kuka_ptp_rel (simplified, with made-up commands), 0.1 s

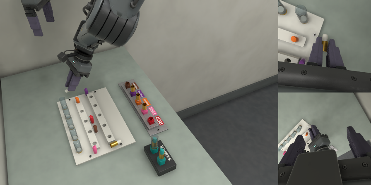R joints 28 -14 -26 69 2 -100 27, 534 22 265, 0 0 -100, 0 -100 0, 94. L joints 32 13 -83 63 -13 -67 -47, 459 98 50, 42 29 -86, 67 -74 7, 14. Torso joints 676. Base. Camera 108 760 668, 9 -72 -69, -99 -11 -1

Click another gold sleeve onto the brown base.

R: PTP_REL {A1 0.10, A2 -0.07, A3 0.02, A4 -0.16, A5 0.01, A6 0.07, A7 0.01}
L: PTP_REL {A1 -5.44, A2 2.89, A3 7.86, A4 6.29, A5 -3.34, A6 2.22, A7 0.35}
L: GRIP(0.0)
